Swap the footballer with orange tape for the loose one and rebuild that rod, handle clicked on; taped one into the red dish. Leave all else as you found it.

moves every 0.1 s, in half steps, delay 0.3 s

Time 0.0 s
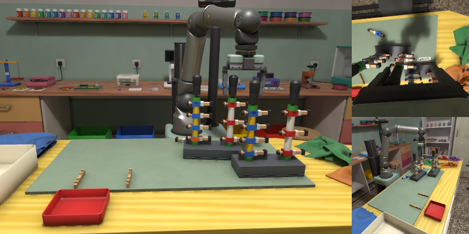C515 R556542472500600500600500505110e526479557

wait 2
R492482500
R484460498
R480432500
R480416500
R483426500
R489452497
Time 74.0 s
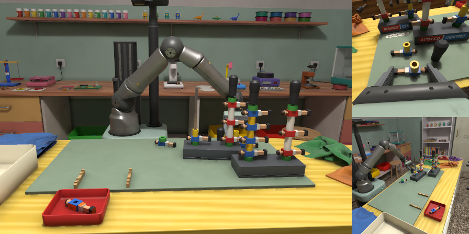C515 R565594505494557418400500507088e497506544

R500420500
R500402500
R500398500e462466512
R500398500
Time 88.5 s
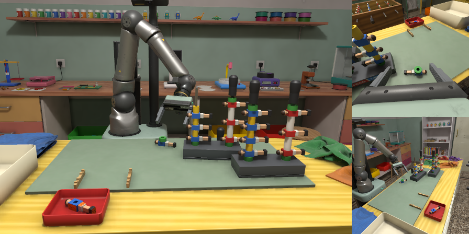C515 R496575495470557423407500536103e454479562

R500500500500500500500
hold
hold
R497508491e502504484
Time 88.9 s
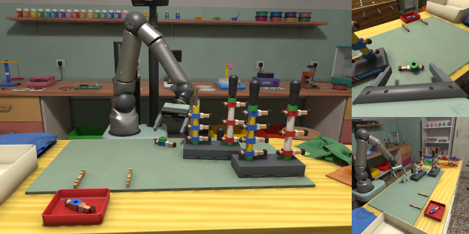C515 R493584497467558425408500540103e457480558

R493520484
R490534476
R488540473
R490536479
R494524489
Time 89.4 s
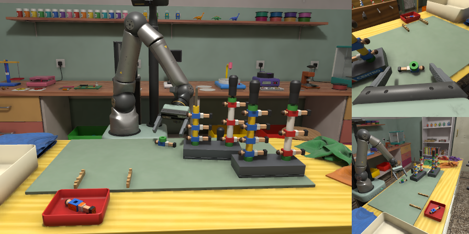C515 R492585496467557425408500540103e458481555

hold
R499502499
R500500500
hold
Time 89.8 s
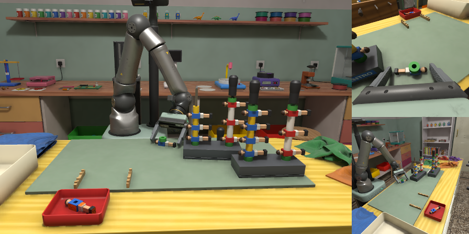C515 R490593491467557425408500540103e461484548

R500500500500500500460
R500500500500500500460
R500500500500500500460
R500500500500500500490
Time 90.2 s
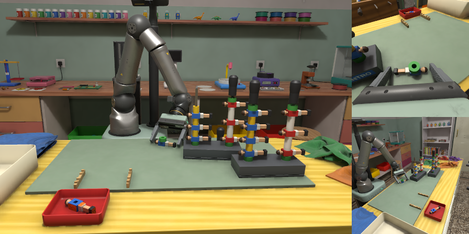C515 R490594491467557425408500540103e462484548

R500496500500500500490
R500480500500500500490
R500460500
R500430500500496500500
R503406500500492500500
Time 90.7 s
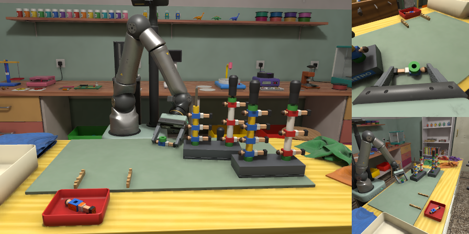C515 R490593491467557425408500540088e461484548

R503394500500490500500
R503392497500488500500
R503390497500486500500
R506392497500486500500
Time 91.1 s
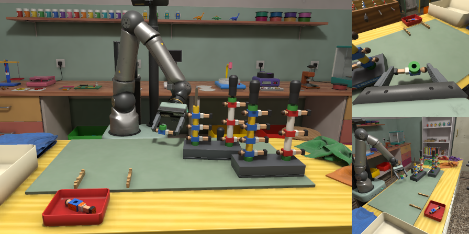C515 R490579491470557424407500537088e452478561

R516394493500486500500
R528398489499486501500
R545406481499486501500
R563418472500484500500
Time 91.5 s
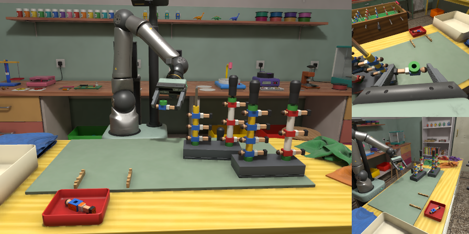C515 R491554490478558422404500527088e440475582

R575434465500486500500
R584448460499488499500
R582462456497488500500
R570472454497490500500
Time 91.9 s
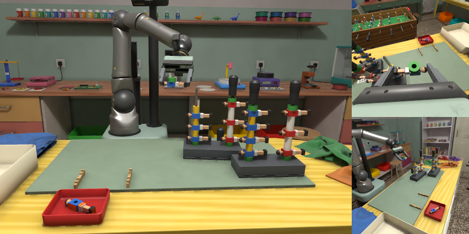C515 R501533486487558420401500516088e438476585

R543492452
R516510453500498500500
R503524469
R499532487
